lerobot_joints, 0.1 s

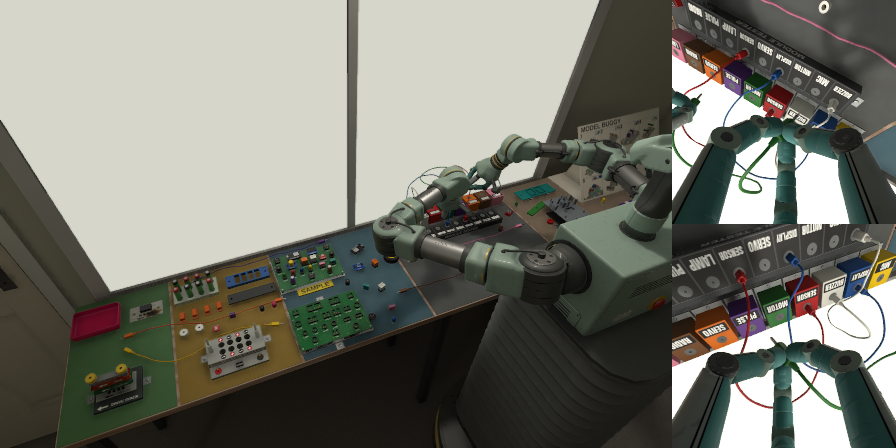R joints 84 28 -85 94 90 -80 45, 623 -54 187, 42 27 -87, 58 65 49, 4, tips 0 -7 143, 11 4 144, -11 5 144. L joints 77 39 -77 115 88 -87 63, 546 95 187, 43 -30 -85, -66 53 -53, 4, tips 0 7 143, 11 -3 146, -11 -3 146. Torso joints 428. Base. Camera -338 821 1099, 70 -25 -67, -35 -94 -2
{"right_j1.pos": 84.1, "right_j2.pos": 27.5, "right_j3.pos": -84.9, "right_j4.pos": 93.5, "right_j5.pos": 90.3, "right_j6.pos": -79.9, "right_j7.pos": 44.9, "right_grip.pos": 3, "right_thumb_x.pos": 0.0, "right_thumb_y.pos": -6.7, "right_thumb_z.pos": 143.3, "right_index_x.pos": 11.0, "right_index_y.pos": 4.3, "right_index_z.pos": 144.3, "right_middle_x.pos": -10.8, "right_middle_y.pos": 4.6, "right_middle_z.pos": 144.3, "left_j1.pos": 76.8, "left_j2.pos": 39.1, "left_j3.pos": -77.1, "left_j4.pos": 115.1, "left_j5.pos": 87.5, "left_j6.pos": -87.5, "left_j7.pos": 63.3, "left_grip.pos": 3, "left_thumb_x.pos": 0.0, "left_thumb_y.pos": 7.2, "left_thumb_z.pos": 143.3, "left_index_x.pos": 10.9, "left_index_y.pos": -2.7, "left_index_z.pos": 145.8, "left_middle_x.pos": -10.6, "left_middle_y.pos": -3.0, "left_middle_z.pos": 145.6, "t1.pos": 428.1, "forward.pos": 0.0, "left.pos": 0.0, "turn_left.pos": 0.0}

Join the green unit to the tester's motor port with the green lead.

{"right_j1.pos": 76.5, "right_j2.pos": 26.2, "right_j3.pos": -80.6, "right_j4.pos": 88.2, "right_j5.pos": 75.9, "right_j6.pos": -67.1, "right_j7.pos": 45.1, "right_grip.pos": 0, "right_thumb_x.pos": 0.0, "right_thumb_y.pos": -6.9, "right_thumb_z.pos": 143.7, "right_index_x.pos": -8.0, "right_index_y.pos": 2.3, "right_index_z.pos": 133.3, "right_middle_x.pos": 8.1, "right_middle_y.pos": 2.2, "right_middle_z.pos": 134.2, "left_j1.pos": 66.2, "left_j2.pos": 37.6, "left_j3.pos": -74.0, "left_j4.pos": 112.2, "left_j5.pos": 68.8, "left_j6.pos": -76.7, "left_j7.pos": 62.5, "left_grip.pos": 2, "left_thumb_x.pos": 1.0, "left_thumb_y.pos": 7.0, "left_thumb_z.pos": 143.2, "left_index_x.pos": -11.0, "left_index_y.pos": 0.3, "left_index_z.pos": 133.7, "left_middle_x.pos": 11.3, "left_middle_y.pos": 0.0, "left_middle_z.pos": 132.7, "t1.pos": 428.0, "forward.pos": -0.1, "left.pos": -0.1, "turn_left.pos": 0.0}
